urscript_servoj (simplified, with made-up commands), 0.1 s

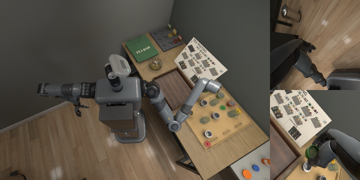R joints -48 29 80 130 62 -91 11, 111 -658 1089, -3 -1 -100, 67 -74 -1, 44, tips 17 15 124, 26 75 125, 6 76 124, -13 42 57. L joints 16 95 -94 95 -94 34 -64, 97 473 683, -15 -50 -85, 44 -80 40, 96, tips 17 13 122, 29 -106 123, 6 -107 125, -18 -107 121. Torso joints 690. Base. Camera -288 -123 2000, 42 2 -91, -4 -100 -4
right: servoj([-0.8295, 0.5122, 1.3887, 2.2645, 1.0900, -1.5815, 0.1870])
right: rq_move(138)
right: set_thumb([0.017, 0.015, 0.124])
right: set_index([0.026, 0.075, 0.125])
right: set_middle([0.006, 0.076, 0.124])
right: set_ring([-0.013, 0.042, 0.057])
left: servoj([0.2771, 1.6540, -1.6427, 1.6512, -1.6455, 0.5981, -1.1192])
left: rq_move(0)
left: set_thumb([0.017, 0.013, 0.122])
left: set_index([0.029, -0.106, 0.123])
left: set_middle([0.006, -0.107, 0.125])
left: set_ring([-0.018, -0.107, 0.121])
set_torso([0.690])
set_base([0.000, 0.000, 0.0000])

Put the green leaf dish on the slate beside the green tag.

right: servoj([-0.8247, 0.5181, 1.3922, 2.2703, 1.1039, -1.5886, 0.1934])
right: rq_move(176)
right: set_thumb([0.018, 0.032, 0.121])
right: set_index([0.025, 0.068, 0.124])
right: set_middle([0.006, 0.067, 0.122])
right: set_ring([-0.013, 0.041, 0.058])
set_base([0.000, 0.000, -0.0001])
